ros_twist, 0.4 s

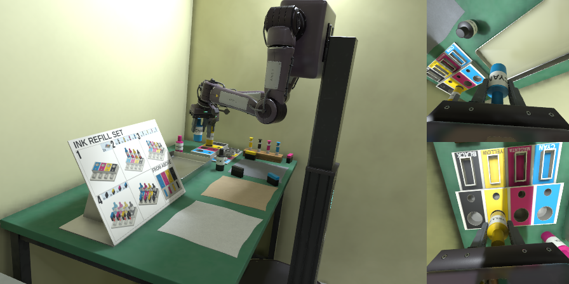R 527 -213 97, 0 0 -100, -9 100 0, 39. L 451 73 185, 29 -19 -94, 55 83 0, 40. Base. Camera -248 1350 499, 42 -87 -25, -89 -45 9

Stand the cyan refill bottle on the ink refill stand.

right_twist: {linear: {x: -0.001, y: 0.001, z: -0.010}, angular: {x: 0.00, y: 0.00, z: 0.00}}
right_gripper: {position: 0.034}
left_twist: {linear: {x: 0.000, y: 0.000, z: 0.000}, angular: {x: 0.00, y: 0.00, z: 0.00}}
left_gripper: {position: 0.034}
cmd_vel: {linear: {x: 0.000, y: 0.000}, angular: {z: 0.000}}
